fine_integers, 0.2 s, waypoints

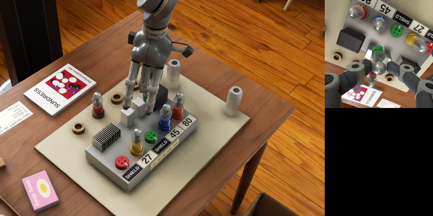R 678 28 244, -3 -2 -100, 59 -81 0, 21, tips 0 -23 175, 30 94 176, 0 22 177, -30 98 175. Camera 1353 -516 1131, -49 44 -75, 60 79 7
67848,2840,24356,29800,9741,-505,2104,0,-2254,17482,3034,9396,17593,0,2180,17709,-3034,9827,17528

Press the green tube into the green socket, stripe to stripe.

71458,1282,22211,28484,12976,-356,709,0,458,16252,3034,9405,17585,0,-1852,15516,-3034,9836,17522
